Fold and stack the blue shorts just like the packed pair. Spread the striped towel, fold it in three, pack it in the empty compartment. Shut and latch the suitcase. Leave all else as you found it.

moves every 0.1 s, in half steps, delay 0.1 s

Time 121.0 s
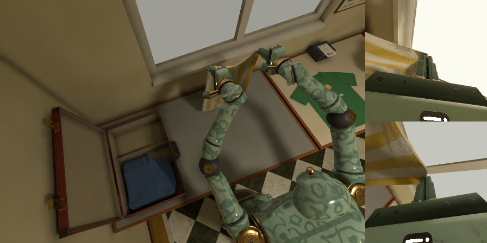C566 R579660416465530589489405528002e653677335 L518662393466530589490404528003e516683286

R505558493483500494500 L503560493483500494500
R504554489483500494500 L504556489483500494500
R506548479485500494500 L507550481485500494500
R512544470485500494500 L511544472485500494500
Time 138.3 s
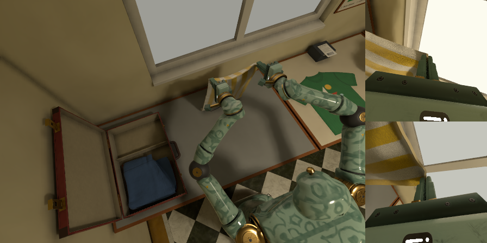C566 R582676410465527590490404525002e666676335 L521676386465527590490404525003e505695284

R512504470489500496500 L512504470489500496500
R506502485 L506502483
hold
R501498498
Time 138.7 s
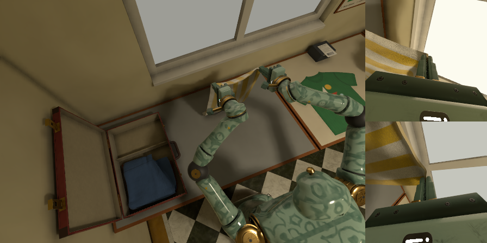C566 R584677405465534588488406532002e669674334 L523678381466534588488406532003e504694283

hold
hold
hold
hold
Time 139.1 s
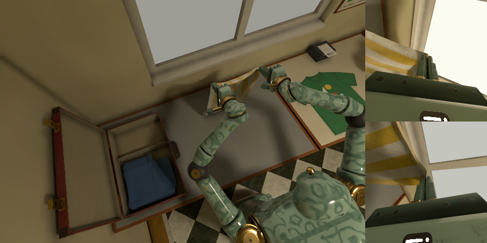C566 R584677405465534588488406532002e669674334 L523678381466534588488406532003e504694283

hold
hold
hold
hold
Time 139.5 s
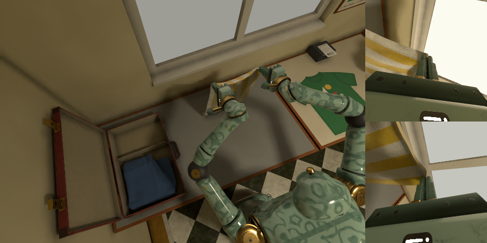C566 R584677405465534588488406532002e669674334 L523678381466534588488406532003e504694283

hold
hold
hold
hold
